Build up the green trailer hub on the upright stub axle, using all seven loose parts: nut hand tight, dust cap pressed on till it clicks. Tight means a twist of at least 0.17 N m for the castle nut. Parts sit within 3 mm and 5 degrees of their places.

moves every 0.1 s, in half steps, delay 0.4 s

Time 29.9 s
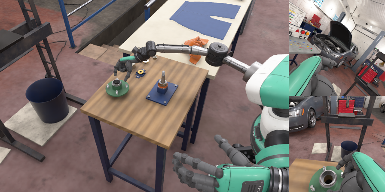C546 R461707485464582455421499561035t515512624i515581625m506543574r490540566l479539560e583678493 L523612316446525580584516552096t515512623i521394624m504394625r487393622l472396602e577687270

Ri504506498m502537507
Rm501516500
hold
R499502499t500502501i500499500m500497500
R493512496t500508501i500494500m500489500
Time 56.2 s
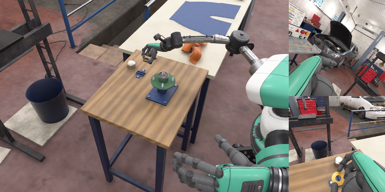C546 R495696505450583475454499589017t517524607i517567608m506544564r490542556l478541552e612672511 L523612316446525580584516552096t515512623i521394624m504394625r487393622l472396602e577687270

R550506427499480499500
R538512446500484500500e526504504
R523512469499490499500e516500503
Re506498500 Le506500497
hold
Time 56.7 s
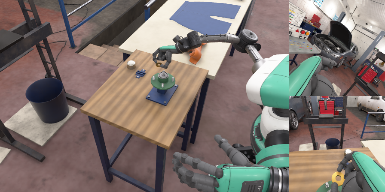C546 R512689483457583464436499577017t517524607i517567608m506545563r490543556l478542551e624673514 L523612316446525580584516552096t515512623i521394624m504394625r487393622l472396602e577687270

hold
R500506500
R500512500
R499516501
R499514501
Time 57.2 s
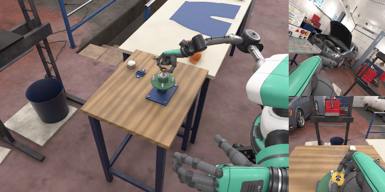C546 R516691477459583462431500573017t517524607i517567608m506545563r490543556l478542551e627673515 L523612316446525580584516552096t515512623i521394624m504394625r487393622l472396602e578687269

R501516501
R501518501
R500520500
R500518500
R500512500
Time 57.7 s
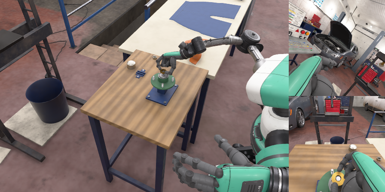C546 R516694477459583461431500573017t517524607i517567608m506545563r490543556l478542551e627674515 L523612316446525580584516552096t515512623i521394624m504394625r487393622l472396602e578687269

hold
hold
hold
R501496501t499502499i500497499
R501494501t500501500i500499500
